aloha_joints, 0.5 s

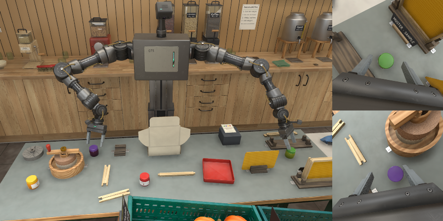R joints 72 62 -119 118 -33 -53 -36, 437 -409 957, 47 -15 -87, -30 -95 0, 82. L joints 66 72 -116 58 -19 -6 -46, 453 805 954, 37 39 -85, 72 -70 0, 82. Torso joints 938. Base. Camera 1640 -15 1910, -86 3 -51, 3 100 1
[1.155, 1.256, -2.028, 1.018, -0.335, -0.098, -0.808, 0.75, 1.253, 1.082, -2.073, 2.060, -0.575, -0.923, -0.633, 0.75, 0.938, 0.000, 0.000, 0.000]

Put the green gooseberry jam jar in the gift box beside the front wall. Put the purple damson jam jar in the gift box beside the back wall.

[1.157, 1.260, -2.028, 1.026, -0.334, -0.104, -0.808, 0.75, 1.231, 1.115, -2.076, 2.059, -0.534, -0.943, -0.648, 0.75, 0.938, 0.000, 0.000, 0.000]
